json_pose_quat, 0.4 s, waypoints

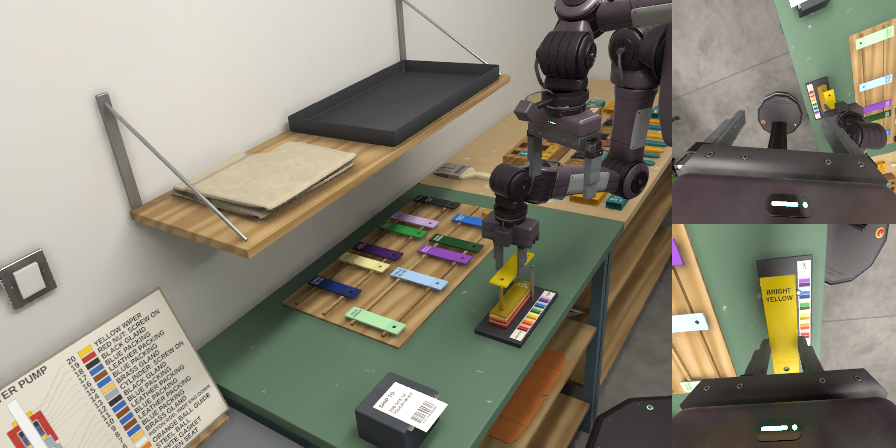R 439 -213 138, 0 0 -100, -42 91 0, 39. L 512 -5 446, 0 0 -100, 0 -100 0, 110. Base. Camera 1224 687 909, -35 -81 -47, -88 45 -13
{"right": {"position": [0.439, -0.213, 0.138], "rotation": [0.002, -0.215, 0.977, 0.001], "gripper": 0.039}, "left": {"position": [0.512, -0.005, 0.446], "rotation": [0.001, -1.000, 0.000, 0.001], "gripper": 0.110}, "base": [0.000, 0.000, 0.000]}

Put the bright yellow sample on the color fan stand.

{"right": {"position": [0.440, -0.213, 0.129], "gripper": 0.029}}
